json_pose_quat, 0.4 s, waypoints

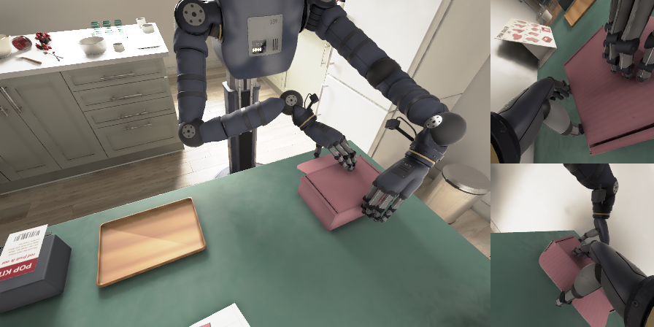R 497 71 929, 34 17 -92, 82 42 38, 96, tips 15 -12 123, 21 101 126, 4 105 126, -12 107 122, -28 103 103. L 674 82 925, 14 1 -99, -10 100 0, 73, tips 15 -3 125, 21 -91 126, 4 -91 125, -13 -91 122, -28 -93 108. Base. Camera 877 -373 1419, -67 26 -70, 37 93 0
{"right": {"position": [0.497, 0.071, 0.929], "rotation": [0.101, 0.511, 0.837, 0.165], "gripper": 0.096, "thumb": [0.015, -0.012, 0.123], "index": [0.021, 0.101, 0.126], "middle": [0.004, 0.105, 0.126], "ring": [-0.012, 0.107, 0.122], "little": [-0.028, 0.103, 0.103]}, "left": {"position": [0.674, 0.082, 0.925], "rotation": [0.069, -0.049, 0.996, 0.002], "gripper": 0.073, "thumb": [0.015, -0.003, 0.125], "index": [0.021, -0.091, 0.126], "middle": [0.004, -0.091, 0.125], "ring": [-0.013, -0.091, 0.122], "little": [-0.028, -0.093, 0.108]}, "base": [0.000, 0.000, 0.000]}

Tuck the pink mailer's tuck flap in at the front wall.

{"right": {"position": [0.511, 0.068, 0.926], "rotation": [0.144, 0.498, 0.823, 0.235], "gripper": 0.084, "index": [0.022, 0.092, 0.127], "ring": [-0.013, 0.107, 0.122], "little": [-0.028, 0.105, 0.103]}, "left": {"position": [0.673, 0.083, 0.924], "rotation": [0.069, -0.053, 0.996, 0.003], "middle": [0.004, -0.090, 0.126], "ring": [-0.013, -0.092, 0.122], "little": [-0.027, -0.093, 0.108]}}
